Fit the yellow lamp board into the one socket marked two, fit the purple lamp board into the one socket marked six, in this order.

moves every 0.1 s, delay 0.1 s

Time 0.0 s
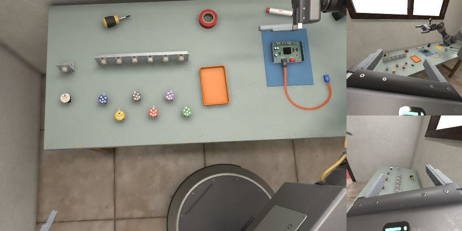C579 R549661346400507496494464593110e647696310 L456658224538507592590522462110e434683104

hold
L500502504499499500500
L500506510497498500500
L501512519493495499500
L501518528490493499495
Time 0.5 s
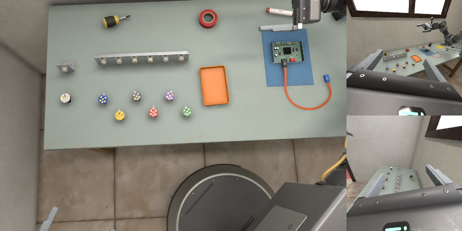C579 R549661346400507496494464593110e647696310 L456659227536509593590521463110e433684106

L501523537487491499500
L500528543485489498482
L500531545484488498500
L501532545484488498488
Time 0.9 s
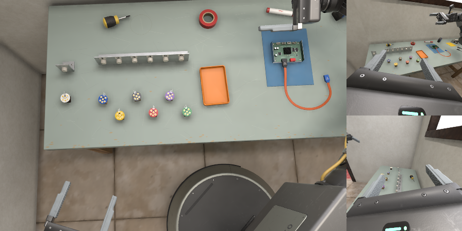C579 R549661346400507496494464593110e647696310 L456669242524525594595512472092e426686125

L501533544483488499500
L500534543483488498488
L501535542483488498500e492478565
L501537541483488498488e492467558
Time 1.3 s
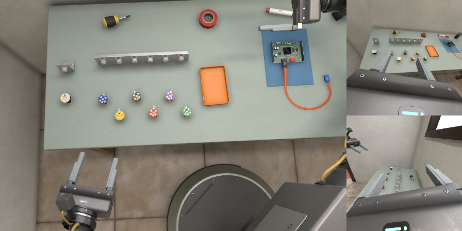C579 R549661346400507496494464593110e647696310 L457683260511545588599505485068e420684153

L500539539483488499500e496465556
L500540537483488498493e502467556
L501541534483488498500e506470555
L500541531484488498500e511473552
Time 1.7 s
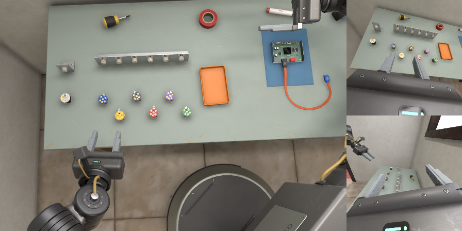C579 R549661346400507496494464593110e647696310 L457698276499564576600500500048e419673176

L500539526486489499500e514482546
L500536521487490499500e515487540
L500531516490493499500e513492530
L500525513493495499500e511499521
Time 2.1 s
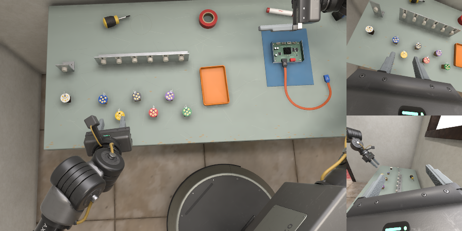C579 R549661346400507496494464593110e647696310 L457713286491578562599500515048e424665194

L501519510e508505512
L501514507
L500508504
hold
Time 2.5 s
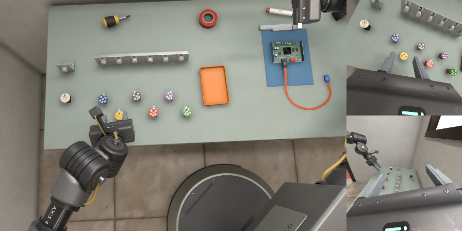C579 R549661346400507496494464593110e647696310 L457721290489581558598500518048e427665200

hold
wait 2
L500506502500499500500
L501514505
L501523508500498500500
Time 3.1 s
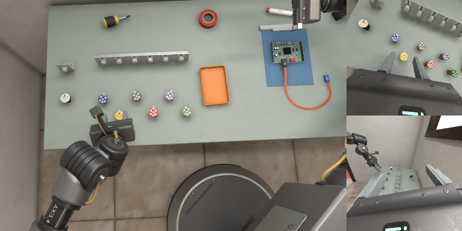C579 R549661346400507496494464593110e647696310 L457722290489581558598500518048e428666200

L501527509
L501527506
L500524503
L499518501
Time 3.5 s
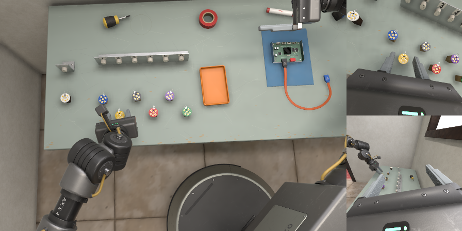C579 R549661346400507496494464593110e647696310 L458733293488581558598500520048e430673202

L500511500
L500506500
hold
hold
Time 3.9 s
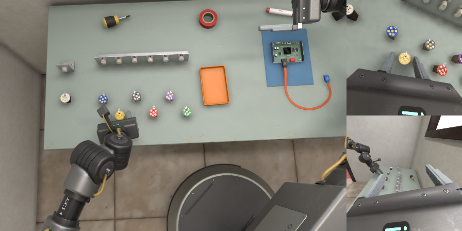C579 R549661346400507496494464593110e647696310 L458737294488580558598500520048e431676201

hold
L500499499500500499472
hold
L500500500
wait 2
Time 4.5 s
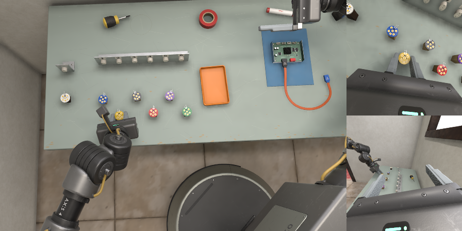C579 R549661346400507496494464593110e647696310 L458737293489581558598500520029e431676200

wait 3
L500494500
L500487501
L500478509500501500500
L500476519500502500500
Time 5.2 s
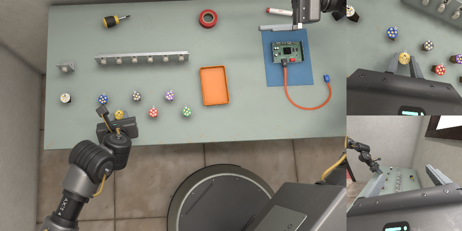C579 R549661346400507496494464593110e647696310 L458735294489581558598500520029e431675201

L499480533500505501500
L500489544500507501500
L500497548500507500500
L500503546500507500500
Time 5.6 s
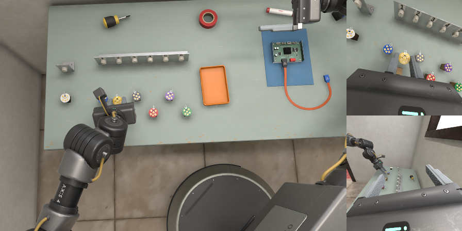C579 R549661346400507496494464593110e647696310 L457727305492581558599500514029e435669210

L499509538500505500500
L499514530501504500500
L499515523
L499513519
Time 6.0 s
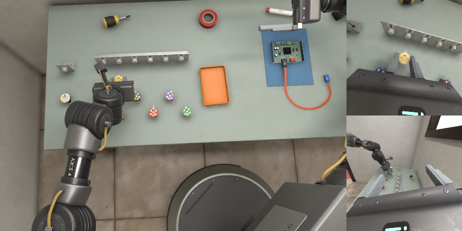C579 R549661346400507496494464593110e647696310 L457730321497581558600500506029e445667221

L499507514
L499503510
L499500505
hold
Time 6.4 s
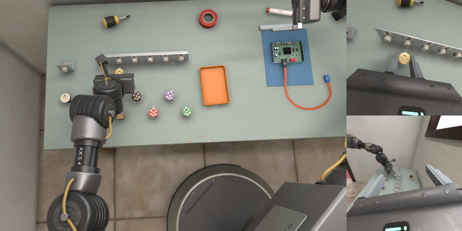C579 R549661346400507496494464593110e647696310 L457734328497581559600500505029e451668226

hold
hold
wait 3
L500500502
L500500503
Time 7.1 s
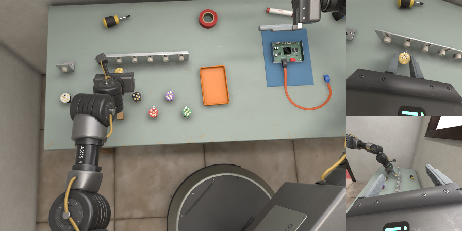C579 R549661346400507496494464593110e647696310 L457734328497581559600500505029e452668226

L500500504
L499500504
L500500504
L500500504
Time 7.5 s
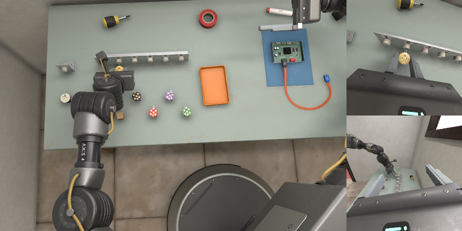C579 R549661346400507496494464593110e647696310 L457734330497581559600500505029e453667228

L500500504
L499500505
hold
L500500504
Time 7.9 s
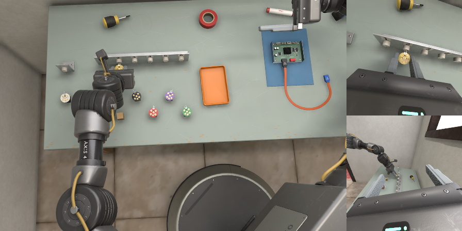C579 R549661346400507496494464593110e647696310 L457734331497581559600500505029e455667229

hold
hold
hold
L500500504
L500500506
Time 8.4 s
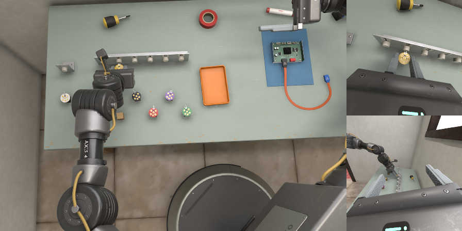C579 R550661346400507496494464593110e647696310 L457734331497581559600500505029e456667229

L500500507
L500500508
hold
hold
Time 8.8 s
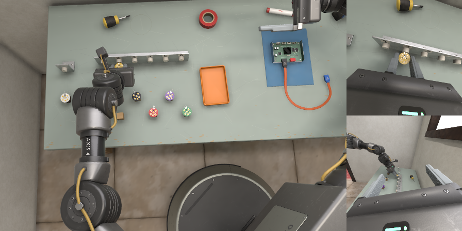C579 R550661346400507496494464593110e647696310 L457734332497581558600500505029e458666231

L500500503
L500500501
L500500499
hold
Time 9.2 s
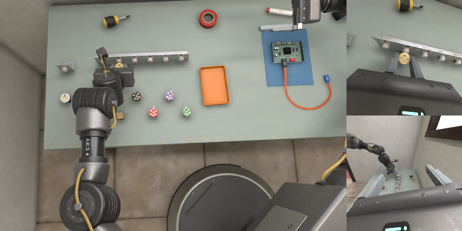C579 R549661346400507496494464593110e647696310 L457734332497581559600500505029e457666231

L500500498
hold
hold
L500500499
L500500500499500500511
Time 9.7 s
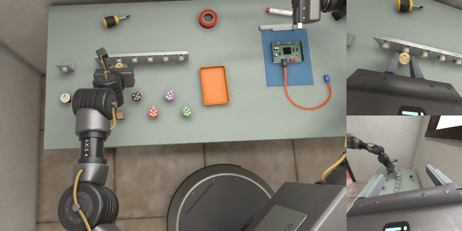C579 R549661346400507496494464593110e647696310 L457734332497580559600500505029e456667230

hold
L500500500500500500500
hold
hold
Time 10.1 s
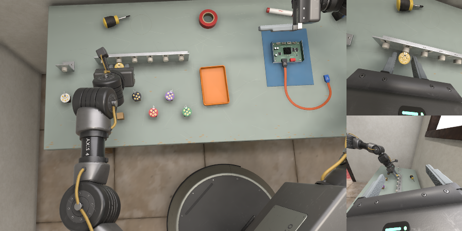C579 R549661346400507496494464593110e647696310 L457734332497581559600500505040e457666230

hold
L500493495
L502487490
L508479482500501500500
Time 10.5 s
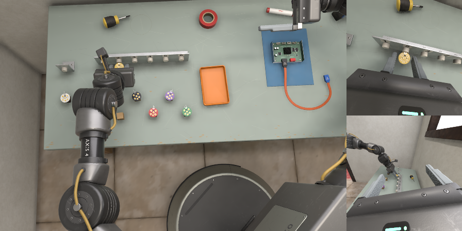C579 R549661346400507496494464593110e647696310 L457733332497581559600500505040e456666230

L518476475501504500504
L532480472503508500500
L545489471504512499506
L552496474504514499500
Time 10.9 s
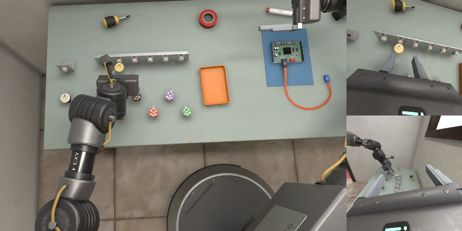C579 R549661346400507496494464593110e647696310 L463725323500579561600500500044e445665222

L553499477504515499500
L549501480504513499500
L542501482504511499500
L534501485503509499500
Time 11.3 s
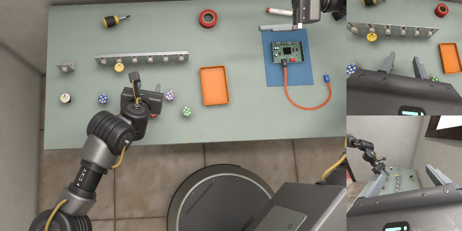C579 R549661346400507496494464593110e647696310 L484724313512576564598500482048e441670217

L526501488502508499500
L519501491501506499500
L513500494501504499500
L507500497
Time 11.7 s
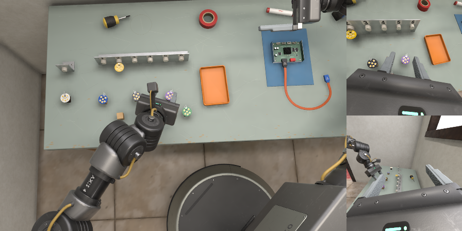C579 R549661346400507496494464593110e647696310 L495724308520573565596500471048e441672215

hold
hold
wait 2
L501505502
L501511504
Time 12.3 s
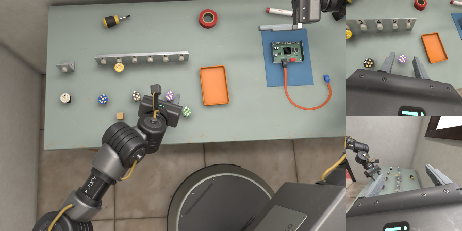C579 R549661346400507496494464593110e647696310 L497724308521573565595500470048e441673215

L502519505500499500500
L501522505
L501522504
L500519502
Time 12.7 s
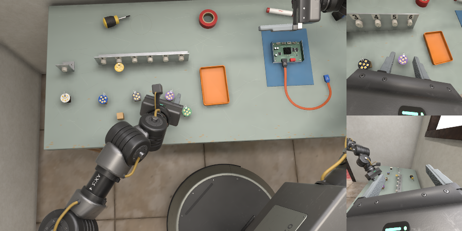C579 R549661346400507496494464593110e647696310 L497731309520573565596500471048e443677215

L501514500
L500510499
hold
L500501500
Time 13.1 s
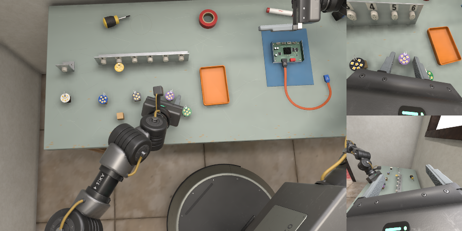C579 R549661346400507496494464593110e647696310 L498737310520573565596500471048e445681215

hold
hold
L500500500500500500472
hold
hold
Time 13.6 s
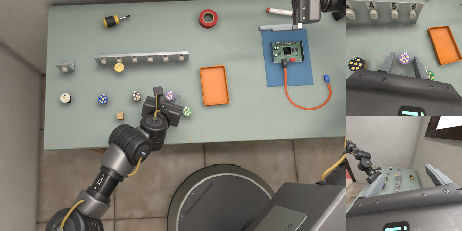C579 R549661346400507496494464593110e647696310 L498737310520573565596500471047e445681215

hold
hold
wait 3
L500493500
L500487500500499500500
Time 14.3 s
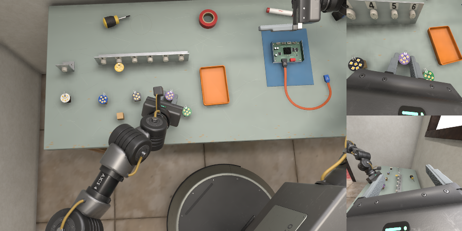C579 R549661346400507496494464593110e647696310 L498737310520573565596500471029e445681215

L502479503500496500500
L506477507500493500500
L513480516500488501500
L519488523500485501500
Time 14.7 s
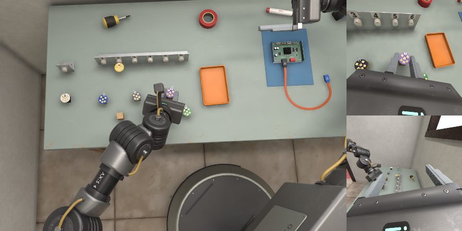C579 R549661346400507496494464593110e647696310 L499730311517573567597499475029e445677217

L521498526500484500500
L517505525500485500500
L510511522500487500500
L504514519501490501500
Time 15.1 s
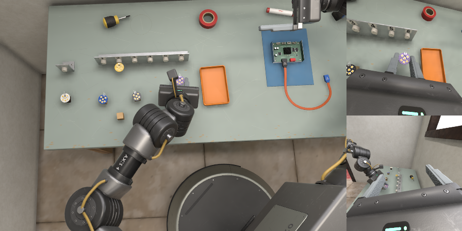C579 R550661346400507496494464593110e647696310 L506728321503573568600500496029e458676228

L500514518501494500500
L500511516
L499506513
L499503509
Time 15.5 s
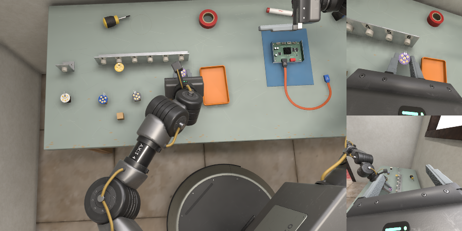C579 R549661346400507496494464593110e647696310 L507733329497573569600500505029e467678232

hold
L500500501
hold
L500500500
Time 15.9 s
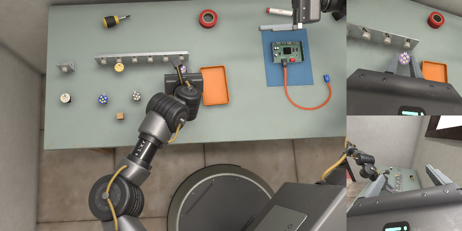C579 R549661346400507496494464593110e647696310 L507734331497572569600500505029e469677233

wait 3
L500499502
L500499503
L500500504
L499500504
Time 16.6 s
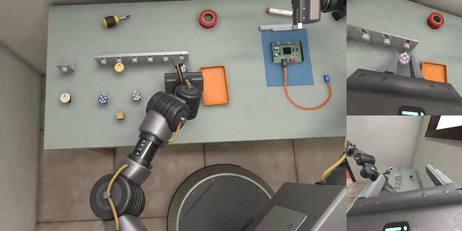C579 R549661346400507496494464593110e647696310 L507734332497573569600500505029e469677234

L499500504
L500499504
L500500504
L500500505
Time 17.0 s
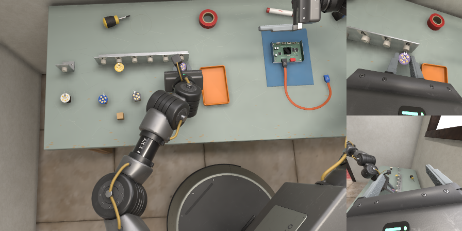C579 R549661346400507496494464593110e647696310 L507734333497573569600500505029e470677234

L500500505
hold
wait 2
L500500504
L500500506
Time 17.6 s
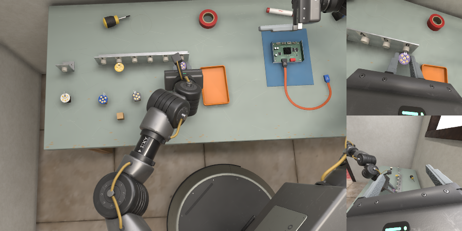C579 R549661346400507496494464593110e647696310 L507734334497573568600500505029e471676235

L499500507
L499500507
hold
hold
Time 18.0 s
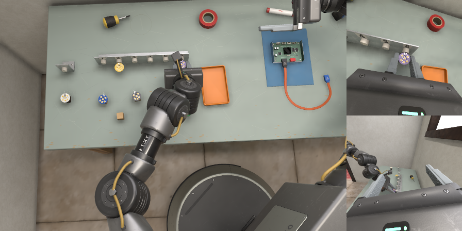C579 R550661346400507496494464593110e647696310 L507734335497573568600500505029e472676235

L500500503
L500500501
L500500500
L500500499
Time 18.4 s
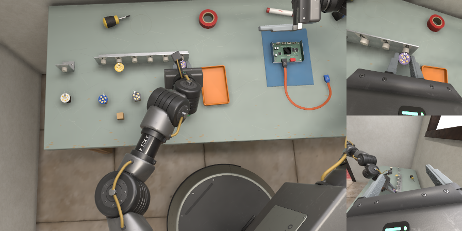C579 R549661346400507496494464593110e647696310 L507734335497573568600500505029e472676235

hold
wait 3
L500499498
hold
hold
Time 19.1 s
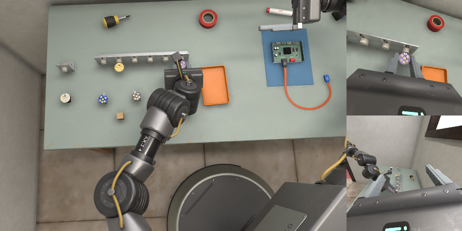C579 R549661346400507496494464593110e647696310 L507734335497572569600500505029e472676235

hold
hold
L500499499500500501511
hold
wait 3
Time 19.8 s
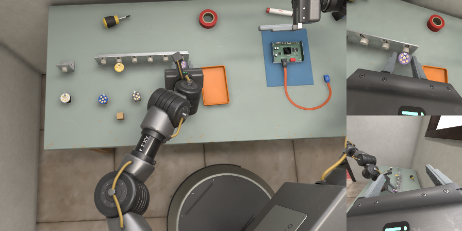C579 R549661346400507496494464593110e647696310 L507734335496572569600500505040e472676235

L500495497
L500489494
L500480489
L501474485
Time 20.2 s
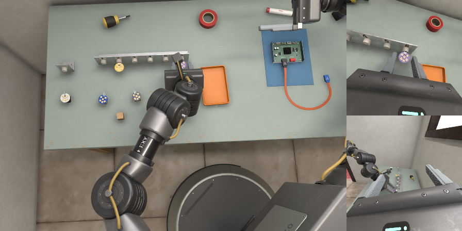C579 R549661346400507496494464593110e647696310 L507731333496572569600500505040e470675235

L501469481
L501468480
L500470482
L500473485
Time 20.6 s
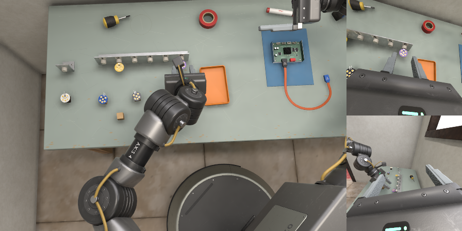C579 R549661346400507496494464593110e647696310 L507719326496572569600500505040e465672233

L501478487
L501483489
L501487492
L500492495
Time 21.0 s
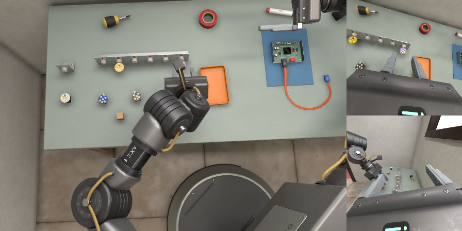C579 R549661346400507496494464593110e647696310 L507711321496572569600500505040e462669233

L500496498
hold
hold
hold
hold
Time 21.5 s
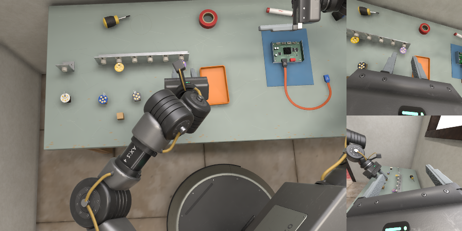C579 R549661346400507496494464593110e647696310 L507709320496572569600500505040e462667233

hold
hold
L500499500
hold
hold
L500500500
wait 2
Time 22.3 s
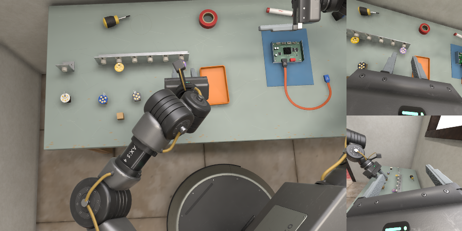C579 R549661346400507496494464593110e647696310 L507709320496572569600500505040e462667233

hold
hold
hold
hold
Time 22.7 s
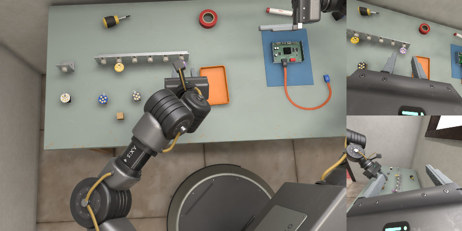C579 R549661346400507496494464593110e647696310 L507709320496572569600500505040e462667233

done
